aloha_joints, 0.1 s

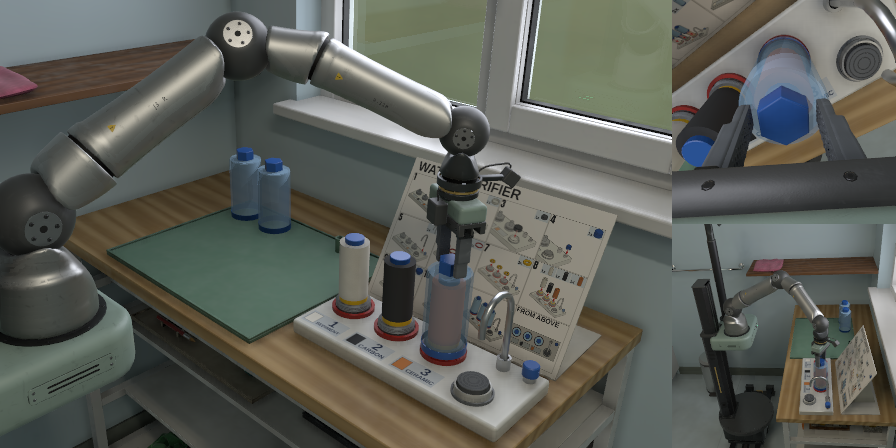R joints 9 54 -44 74 38 67 152, 566 -346 207, 0 0 -100, -46 -89 0, 52. Torso joints 573. Base. Camera -341 -938 765, 66 62 -42, 69 -72 2
[0.157, 0.940, -0.769, 1.293, 0.657, 1.166, 2.651, 0.47, 0.573, 0.000, 0.000, 0.000]

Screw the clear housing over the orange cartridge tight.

[0.161, 0.937, -0.762, 1.293, 0.650, 1.163, 2.619, 0.47, 0.573, 0.000, 0.000, 0.000]
